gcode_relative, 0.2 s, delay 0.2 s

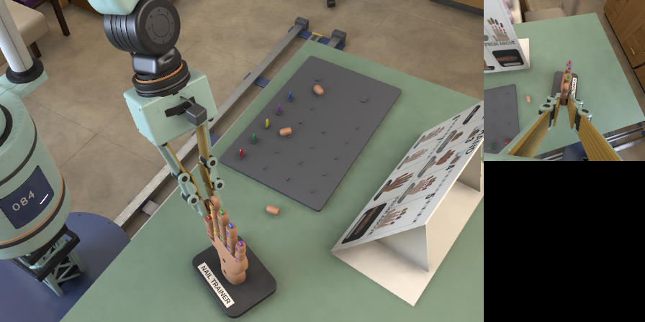R 593 118 198, 32 -13 -94, -37 -93 0, 19. Base. Camera 972 -275 968, -37 51 -78, 84 55 -5

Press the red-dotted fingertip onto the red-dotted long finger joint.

G91 G1 X0.0 Y0.1 Z-1.2 A0.0 B0.0 C0.0 S9.7
